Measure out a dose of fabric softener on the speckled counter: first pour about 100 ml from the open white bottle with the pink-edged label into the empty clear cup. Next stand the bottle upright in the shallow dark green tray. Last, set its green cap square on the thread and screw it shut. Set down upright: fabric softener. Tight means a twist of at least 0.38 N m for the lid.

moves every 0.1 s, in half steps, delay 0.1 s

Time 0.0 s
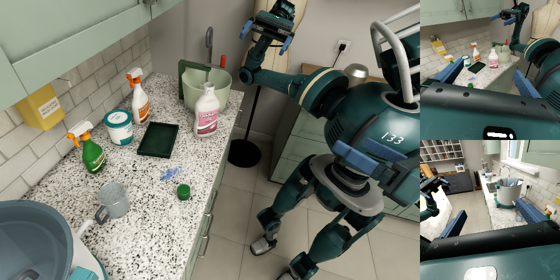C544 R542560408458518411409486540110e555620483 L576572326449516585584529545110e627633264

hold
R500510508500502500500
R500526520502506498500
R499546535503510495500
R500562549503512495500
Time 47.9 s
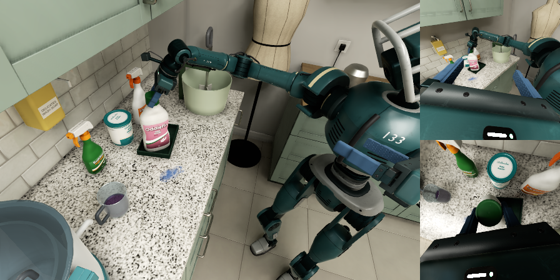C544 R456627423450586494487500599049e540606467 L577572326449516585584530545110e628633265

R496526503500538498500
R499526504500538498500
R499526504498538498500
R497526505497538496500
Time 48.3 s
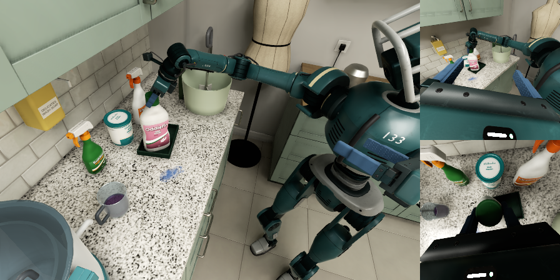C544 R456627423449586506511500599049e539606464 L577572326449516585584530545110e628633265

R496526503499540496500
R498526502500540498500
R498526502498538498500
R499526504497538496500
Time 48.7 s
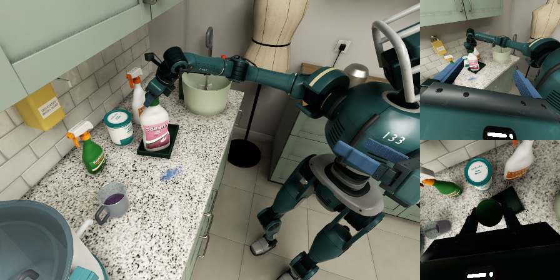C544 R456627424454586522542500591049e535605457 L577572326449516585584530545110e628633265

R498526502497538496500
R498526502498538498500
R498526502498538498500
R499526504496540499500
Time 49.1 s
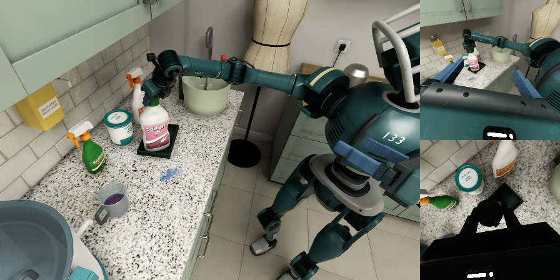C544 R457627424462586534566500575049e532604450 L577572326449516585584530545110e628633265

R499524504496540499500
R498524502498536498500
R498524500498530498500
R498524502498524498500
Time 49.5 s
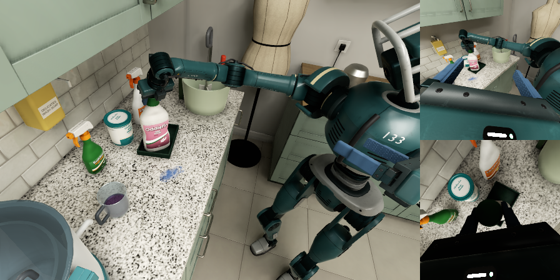C544 R457627424472586543584500555049e530603442 L577572326449516585584530545110e628633265

R498524502
hold
hold
R496504501500500500516
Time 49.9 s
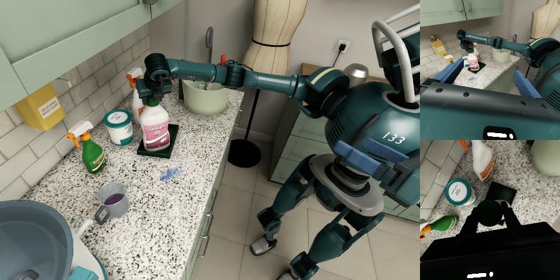C544 R457627424476586545588500548049e530602440 L577572326449516585584530545110e628633265

hold
hold
hold
R500502500498492500500
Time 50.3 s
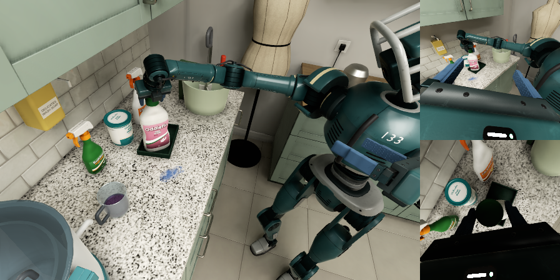C544 R457627425476586545588499548065e530602440 L576572326449516585584529545110e628633265

R498512498496472499500e508502541
R496514499498450498500e514504560
R498504498500430500500
R497498496500418500500
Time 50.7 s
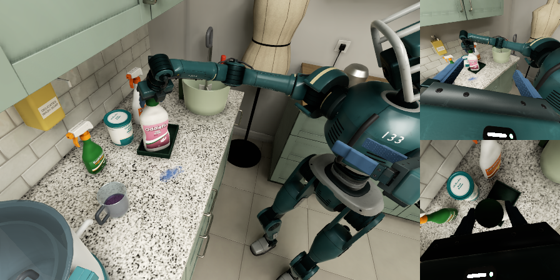C544 R456629424465587536571500570065e533604452 L576572326449516585584530545110e628633265

R497496495498416500500
R497496495498414500500
R499496496500414500500
R499494496500414500500
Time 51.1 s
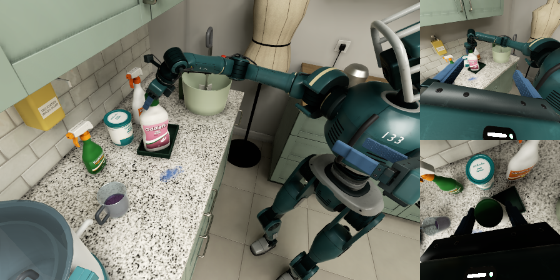C544 R456628423452587511522500598065e538605463 L576572326449516585584530545110e628633265

R499496494500414500500
R501496496500424502500
R502496498500444502500
R500496498500466500460
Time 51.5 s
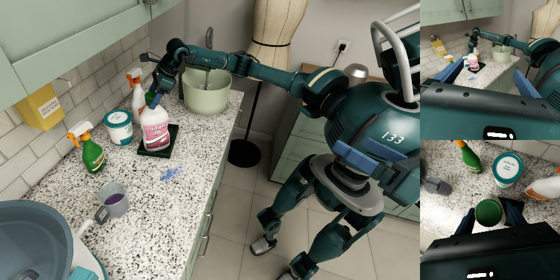C544 R456627422454587481461500592065e542605470 L576572326449516585584529545110e628633265

R500498498500486500460
R500500498500496500460
R500502500500500500460
R500502502500500500490
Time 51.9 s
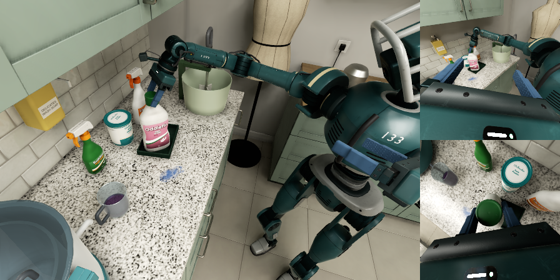C544 R456627422458587473447500585049e542605470 L576572326449516585584529545110e628633265

R500502502500500500490
R500502500500500500490
hold
hold
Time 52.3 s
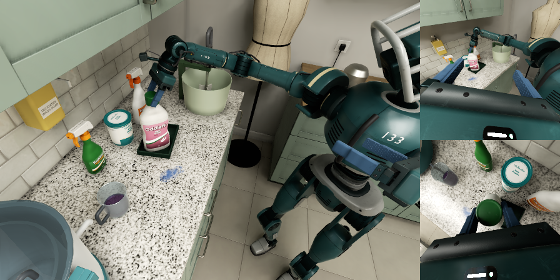C544 R456627422457586473447500585049e542605470 L576572326449516585584530545110e628633265

hold
hold
R498504502500506498500
R498510502500516498500
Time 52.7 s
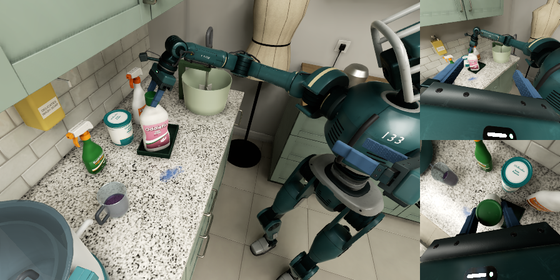C544 R456627422457586473447500585049e542605470 L576572326449516585584530545110e628633265

R498516502500526500500
R498522502500532498500
R496528503500536498500
R496534503500538498500
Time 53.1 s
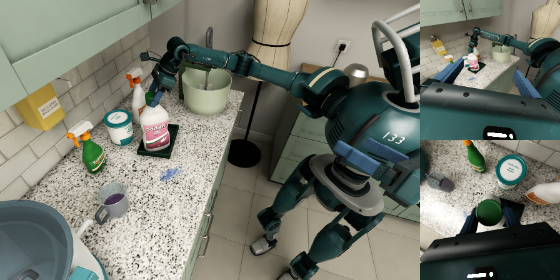C544 R456627422453586481462500593049e542605470 L577572326449516585584530545110e628633265

R496540503500536498500
R495544503499536496500
R495550505499538494500
R497552505501538494500
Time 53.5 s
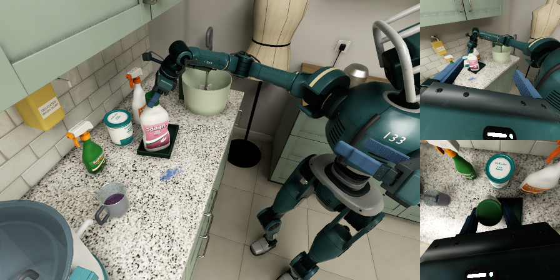C544 R456627423448585496492500600049e541605468 L577572326449516585584530545110e628633265

R497554505501538494500
R497556507498538492500
R497556507498538492500
R497556505498538490500
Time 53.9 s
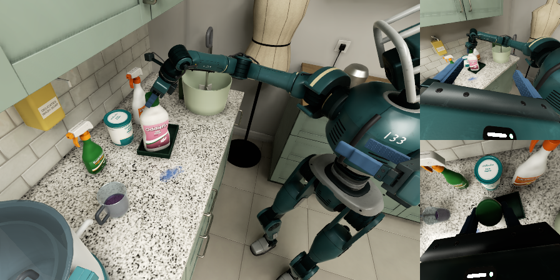C544 R456627423448585508516501599049e539605465 L577572326449516585584530545110e628634265

R497556505498538490500
R497556507498538490500
R497556507496538491500
R499556506496536491500
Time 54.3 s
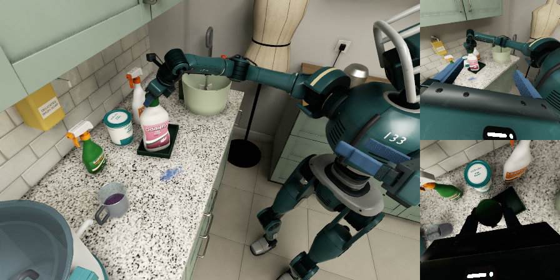C544 R456627423452585522543501590049e536605459 L577572326449516585584530545110e628634265

R499556506496538491500
R499556506496540491500
R499556506496536491500
R496556503494528493500
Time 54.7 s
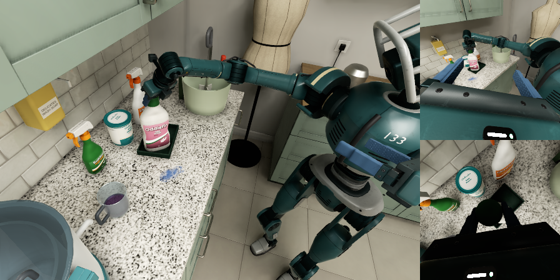C544 R457627424461585536568501573049e532604450 L577572326449516585584530545110e628633265

R494554501494520493500
hold
hold
hold
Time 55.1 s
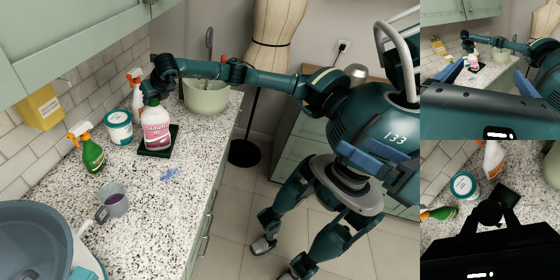C544 R457627425465585539575501566049e532604448 L578572326449516585584530545110e628633265

R492554502
R491554504
hold
hold
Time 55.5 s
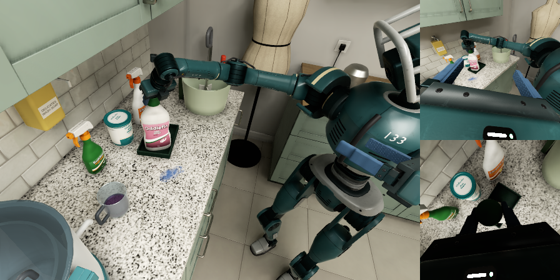C544 R457627425465585539576501565049e532604448 L578571326449516585584530545110e628633265

hold
hold
hold
R490554502496502493500
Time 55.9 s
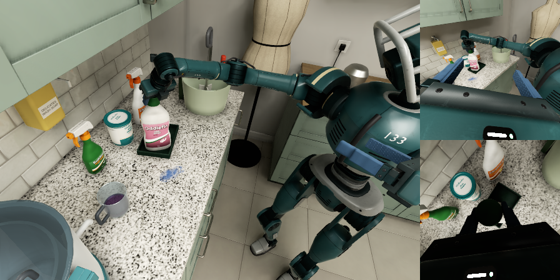C544 R457627425465585539576501565049e532604448 L578571326449516585584530545110e628633265

R491554504496508493500
R491554506495512495500
R491556504495516495500
R491554504495518495500
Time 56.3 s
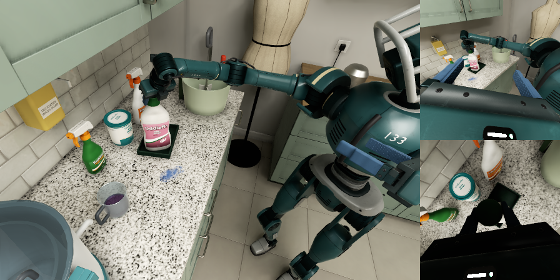C544 R457627425467585541579501562049e531603446 L578571326449516585584530545110e628633265

R491554504495514495500
R489554504495510495500
R491554506495510495500
R491554506495510495500
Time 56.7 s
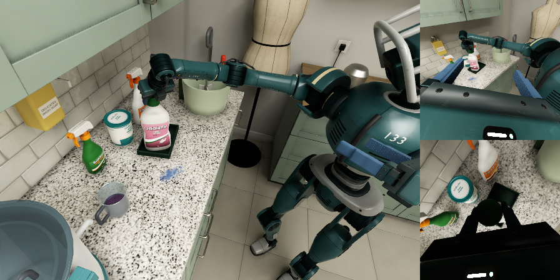C544 R457627425470585543583501556049e531603444 L578571326449516585584530545110e628633265

R491554506495510495500
R491554506495510495500
R491554506495510495500
R491554506495510495500
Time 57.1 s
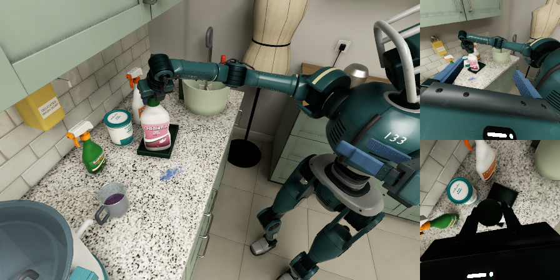C544 R457627425472585544585501552049e530602443 L578571326449516585584530545110e628633265

R491554506495510495500
R491554506495512495500
R491554506495512495500
hold
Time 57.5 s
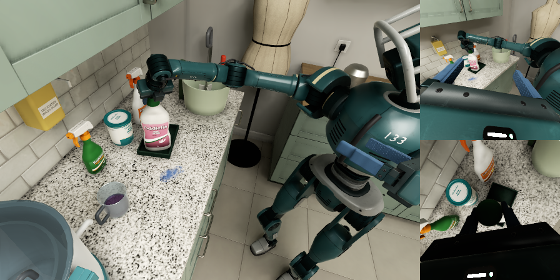C544 R457627425474585545587501549049e530602441 L578571326449516585584530545110e628633265

R491552506495506495500
hold
hold
R493540504
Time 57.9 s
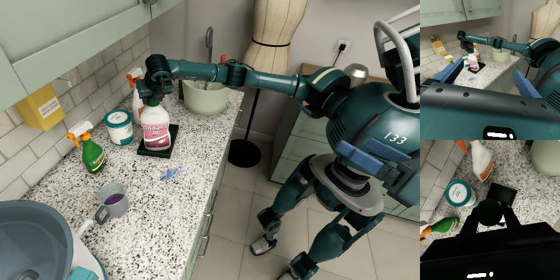C544 R457627425475585546589501547049e530602440 L578571326449516585584530545110e628633265

R495528503e502496508 Le500500500
R496518503
R498510502495502497531
R500508500
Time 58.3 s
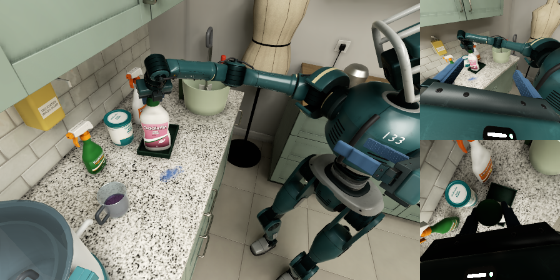C544 R457627425476585546589501545049e530600441 L577572326449516585584530545110e628633264

hold
hold
hold
hold
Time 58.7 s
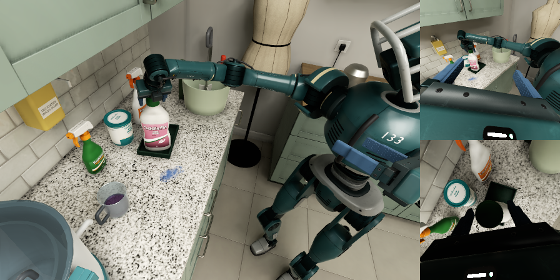C544 R457628425477586545589500545078e530600441 L576571326449516585584530545110e627633264

R500500498
R504486491
R511472485e502478500
R525464481500494500500e505472515
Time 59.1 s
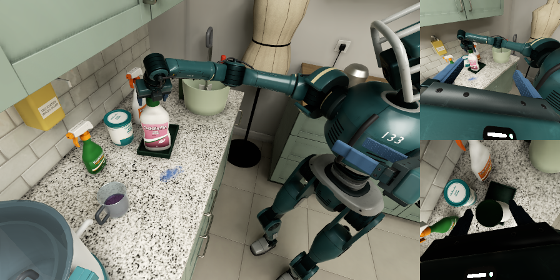C544 R458625424477587545589500545080e530598441 L576572326449516585584529545110e627633265

R541462481498488500500e507474533
R565472487498480500500e520478567
R583486495500474500500e530478586
R588496500500472498500e536480585
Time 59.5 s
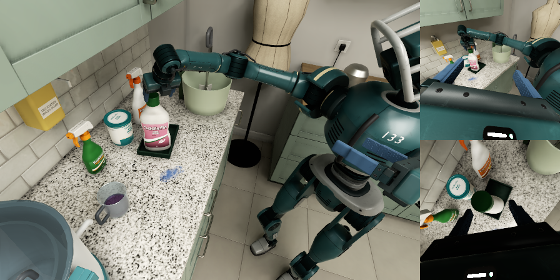C544 R466619421473587542585501553080e532594449 L576572326450516585584529545110e628633265

R580498500500474498500e535486570
R561500500500480498500e526488548
R541500500500486498500e518486529
R520500500e511488516
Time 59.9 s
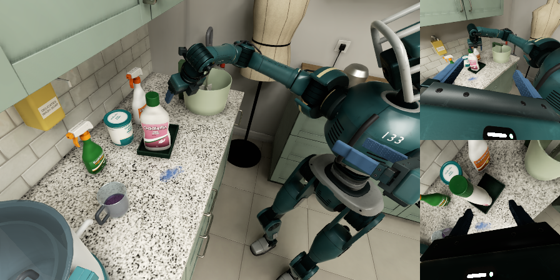C544 R484618421465586536572501569080e540590465 L576572326449516585584529545110e628633265

R506502501500498498500e503496504
hold
hold
hold
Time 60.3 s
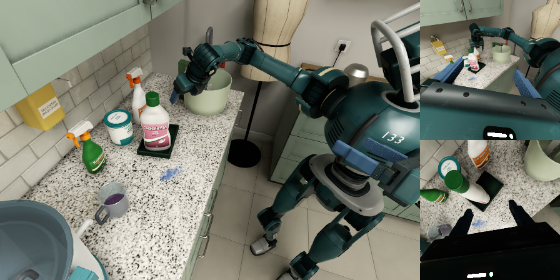C544 R486618421465587535571500570080e541589466 L576572326449516585584529545110e628633265

hold
hold
hold
hold
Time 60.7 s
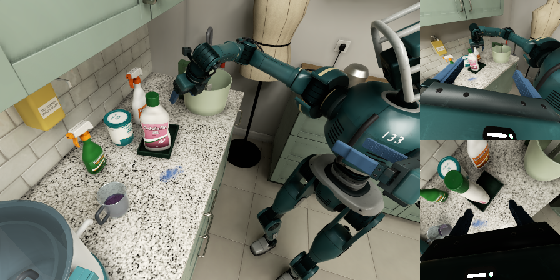C544 R486618421465587535571500570080e541589466 L576572326449516585584530545110e628633265

hold
hold
hold
hold
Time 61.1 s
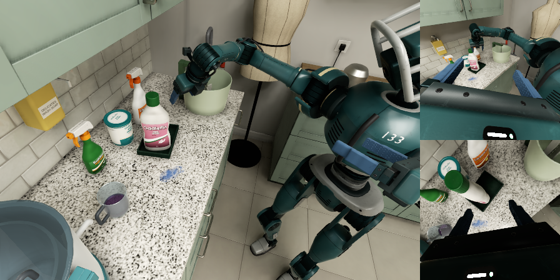C544 R486618421465587535571500570080e541589466 L576572326449516585584529545110e628633265

hold
hold
hold
hold
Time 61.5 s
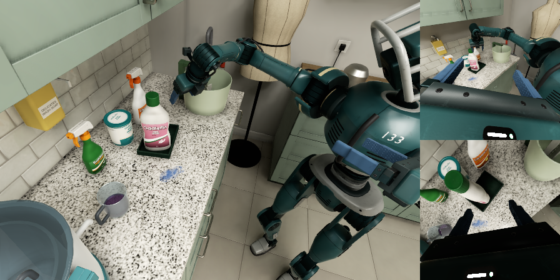C544 R486618421465587535571500570080e541589466 L576572326449516585584529545110e628633265

done
